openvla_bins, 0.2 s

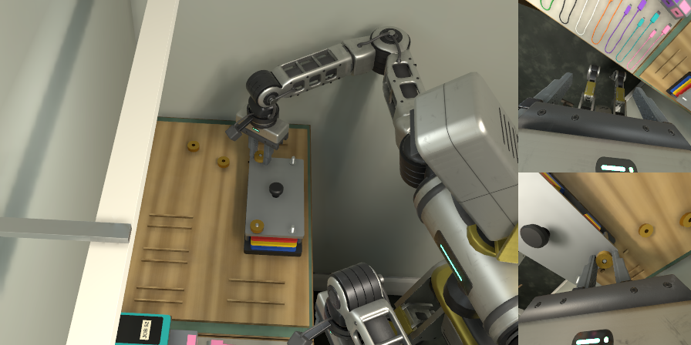R 3 -39 1582, -3 64 77, -82 -45 34, 27. L 123 295 1104, -4 64 76, -31 -73 60, 110. Base. Camera 2103, 4 -65 -76

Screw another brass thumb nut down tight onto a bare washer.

128 128 128 126 154 160 88 128 128 128 128 128 128 255 128 128 128
